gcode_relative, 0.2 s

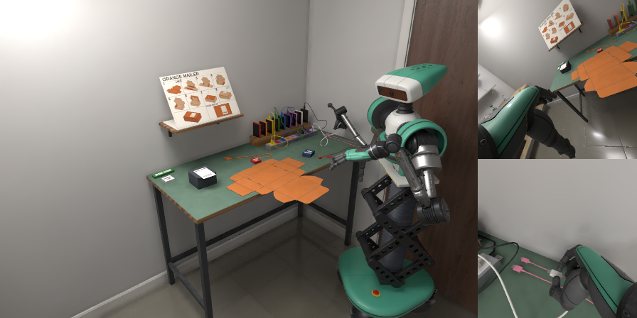R 168 -691 931, 26 -31 -91, -77 -64 0, 2, tips 18 35 106, 18 59 108, 6 44 65, -10 42 58, -22 41 53. L 366 346 1129, 24 -14 -96, -84 46 -28, 96, tips 15 12 123, 21 -106 124, 4 -106 125, -13 -107 122, -28 -104 102. Base. Camera 719 1576 1763, 6 -91 -42, -100 -4 -4

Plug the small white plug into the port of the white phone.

T1 G91 G1 X-0.5 Y0.6 Z0.0 A0.0 B0.0 C0.0 S0.2
M100 (base) 21.1 -26.5 -0.4
